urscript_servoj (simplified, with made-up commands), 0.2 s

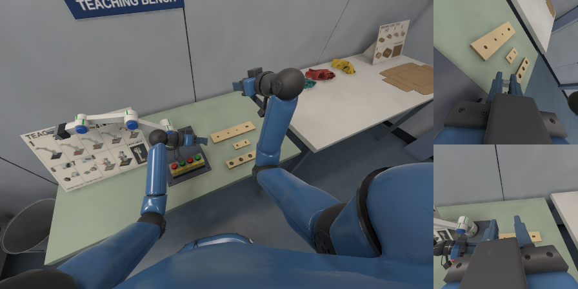R joints 7 37 134 21 -109 -8, 602 -201 1188, 85 24 -47, 30 -95 6, 36. L joints -9 19 97 50 -85 -14, 581 -39 913, 24 -81 -54, -65 -54 54, 17. Torso joints 589. Base. Camera 103 -14 1507, 59 -11 -80, -19 -98 0
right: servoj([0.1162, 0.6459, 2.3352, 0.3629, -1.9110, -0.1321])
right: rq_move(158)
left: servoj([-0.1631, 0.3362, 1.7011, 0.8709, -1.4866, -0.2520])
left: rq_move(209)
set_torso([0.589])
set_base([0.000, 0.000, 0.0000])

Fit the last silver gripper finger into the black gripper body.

right: servoj([0.1150, 0.6463, 2.3366, 0.3613, -1.9125, -0.1317])
left: servoj([-0.1624, 0.3353, 1.7029, 0.8717, -1.4871, -0.2520])
left: rq_move(255)
set_base([0.001, -0.007, 0.0950])
